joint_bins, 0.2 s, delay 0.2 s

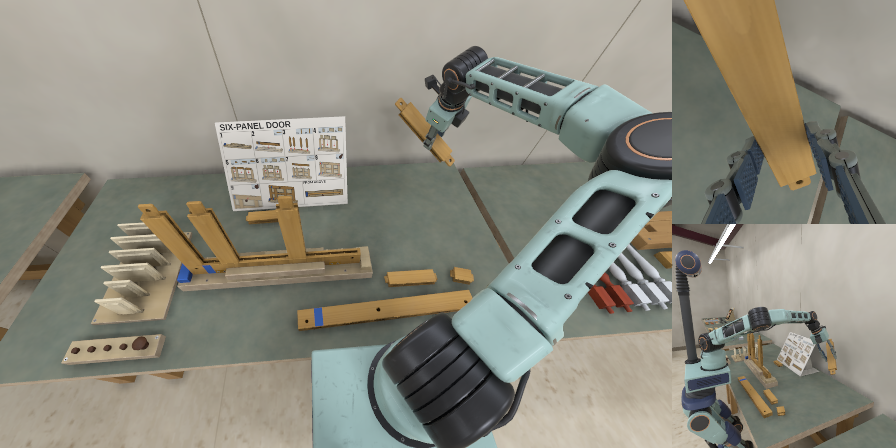R joints 61 65 80 85 94 -63 -14, 681 -235 245, 44 -18 -88, 54 -73 42, 47. Torso joints 358. Base. Camera -5 129 727, 61 -5 -79, -8 -100 0

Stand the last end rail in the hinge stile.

128 128 128 128 128 128 128 66 128 120 146 128
